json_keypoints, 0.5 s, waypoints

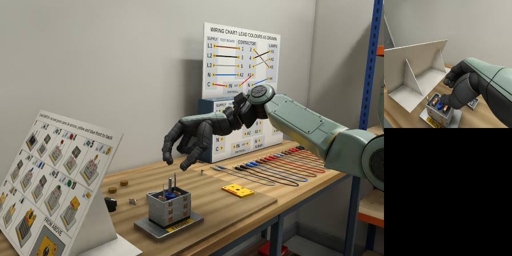R 442 265 174, -21 59 -78, 82 54 19, 29, tips 19 32 149, 30 80 150, 8 81 150, -13 48 79. Base. Camera -262 517 399, 91 -37 -19, -38 -93 2
{"arm": {"points": [467.5, 194.3, 268.2, 422.2, 251.3, 169.7, 462.6, 278.0, 178.9], "thumb": [19.2, 32.1, 148.5], "index": [30.5, 80.4, 149.7], "middle": [8.2, 80.6, 150.1], "ring": [-13.2, 48.4, 79.2]}, "base": [0.0, 0.0, 0.000]}

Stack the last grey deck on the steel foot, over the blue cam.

{"arm": {"points": [497.7, 214.9, 287.0, 451.9, 244.7, 171.4, 531.5, 281.0, 182.9], "thumb": [19.2, 11.1, 148.5], "index": [30.5, 101.3, 149.8], "middle": [8.2, 101.3, 150.2], "ring": [-13.2, 48.4, 80.0]}, "base": [-0.2, 0.0, 0.000]}
